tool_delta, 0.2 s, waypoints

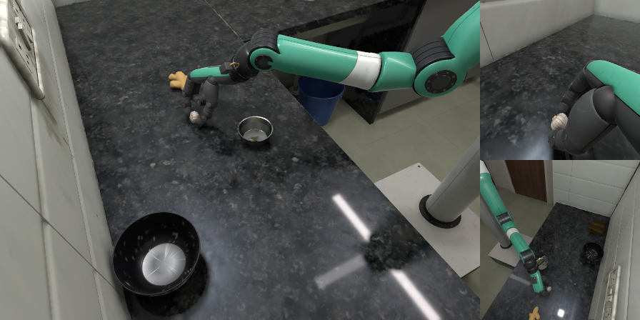R -136 592 647, -36 88 -31, -69 -3 72, 19, tips 21 30 153, 22 86 155, 8 54 93. Camera 615, -2 77 63, 100 2 0

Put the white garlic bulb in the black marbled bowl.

R500500500500500500495t500503500i500495500m500500500
